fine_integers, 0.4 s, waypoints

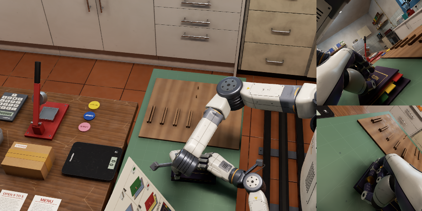R 548 -145 25, 1 -1 -100, 32 -95 1, 6, tips 18 32 106, 18 61 108, 7 45 63, -10 43 56, -22 41 51. L 444 -179 49, 63 -30 -71, -64 31 -70, 14, tips 15 -33 124, 21 -62 126, 4 -62 125, -12 -63 122, -28 -65 109. Base. Camera 378 761 1304, 17 -69 -71, -98 -20 -4
54765,-14489,2476,30907,5084,174,606,1827,3182,10630,1839,6075,10800,656,4501,6292,-1047,4278,5569,-2172,4140,5127,44415,-17946,4925,-13689,21866,-8971,1392,1511,-3326,12374,2099,-6245,12582,410,-6191,12533,-1246,-6312,12174,-2753,-6456,10923,0,0,0

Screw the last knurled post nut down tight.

55001,-14644,2476,30397,7906,-22,1362,1768,2634,10673,1806,6608,10740,658,4510,6294,-980,4227,5580,-2124,4136,5139,44543,-17748,3735,-13737,21941,-8753,4149,1267,-446,12505,2098,-6264,12587,410,-6185,12535,-1249,-6369,12176,-2749,-6452,10925,0,20,1
